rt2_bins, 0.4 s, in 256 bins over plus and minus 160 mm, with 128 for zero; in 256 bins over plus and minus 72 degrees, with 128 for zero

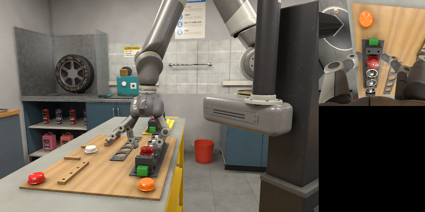R 258 325 123, 3 3 -100, 67 74 4, 55, tips 0 -40 176, 30 125 157, 0 38 178, -30 122 159. Base. Camera -387 689 369, 83 -54 -15, -55 -84 -1

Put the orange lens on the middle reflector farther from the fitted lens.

0 72 161 94 128 128 128 163 128 128 128 128 128 128 128 128 128 128 129 127 128 128 128
